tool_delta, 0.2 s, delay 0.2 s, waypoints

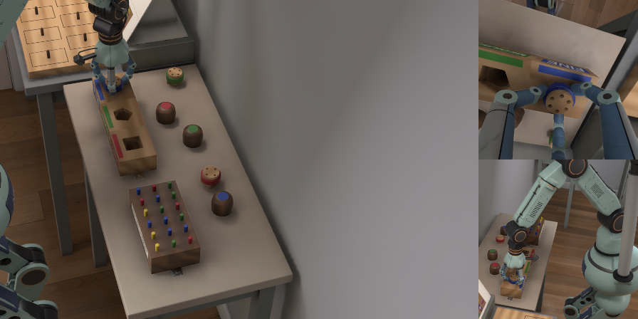R -231 1360 1539, 0 100 0, -6 0 100, 41, tips 0 -27 145, 26 15 145, -25 15 145. Base. Camera 1427, 5 72 69, 100 -7 0

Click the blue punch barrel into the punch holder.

R500500499500500499486t500531483i460477472m538477473 B500500500
